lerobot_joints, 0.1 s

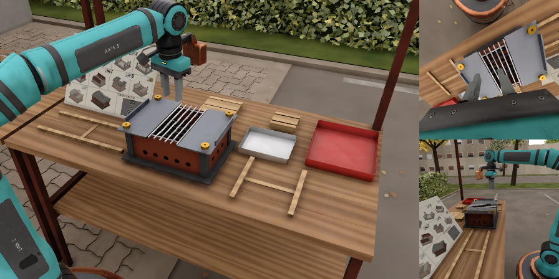R joints 4 -10 95 0 95 -6, 546 -32 282, 0 0 -100, -3 100 0, 38. Base. Camera -106 -711 796, 62 52 -59, 64 -77 0
{"j1.pos": 3.8, "j2.pos": -9.9, "j3.pos": 94.8, "j4.pos": 0.2, "j5.pos": 95.2, "j6.pos": -5.8, "grip.pos": 34, "forward.pos": 0.0, "left.pos": 0.0, "turn_left.pos": 0.0}

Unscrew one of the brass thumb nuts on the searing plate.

{"j1.pos": 6.3, "j2.pos": -9.8, "j3.pos": 96.6, "j4.pos": 0.2, "j5.pos": 93.3, "j6.pos": 24.8, "grip.pos": 34, "forward.pos": 0.2, "left.pos": 0.0, "turn_left.pos": 0.0}
